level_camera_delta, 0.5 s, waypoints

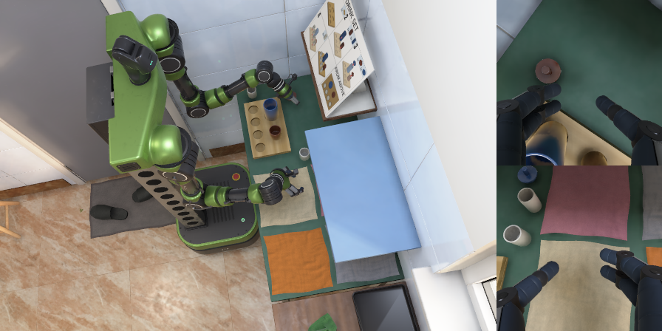R -21 1667 619, 51 85 16, 30 0 -95, 50, tips 0 -34 145, 12 33 147, -12 33 147. L -20 1703 1050, 29 93 21, 62 -2 -78, 42, tips 0 29 145, 12 -30 146, -12 -30 147. Base. Camera 1825, -12 91 39, 99 13 0

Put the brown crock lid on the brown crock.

R500500500500500500501t500500500i500501500m500501500 L495571578492488511491t500498501i500504501m500503501 B500500500
